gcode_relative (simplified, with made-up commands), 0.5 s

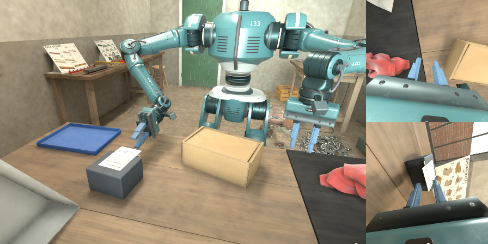R 577 -248 88, 95 -1 -30, 30 -1 95, 30. L 544 244 155, 1 0 -100, -25 -97 0, 30. Base. Camera 1124 121 442, -86 -32 -40, -35 94 1

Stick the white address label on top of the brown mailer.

T1 G91 G1 X37.5 Y0.7 Z-10.5 A0.0 B0.0 C0.0 S25.5
